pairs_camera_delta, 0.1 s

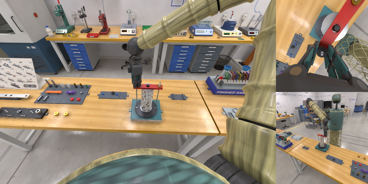R -10 -59 699, 0 70 72, 23 70 -68, 28. Base. Head -15 46. Camera 782, 0 -69 -72

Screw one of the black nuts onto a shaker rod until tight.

position x=+0 y=+0 z=+0 rotation rx=+0.0 ry=+0.3 rz=+1.1 grip=-13 | base forward=+0 left=+0 turn_left=+0.0
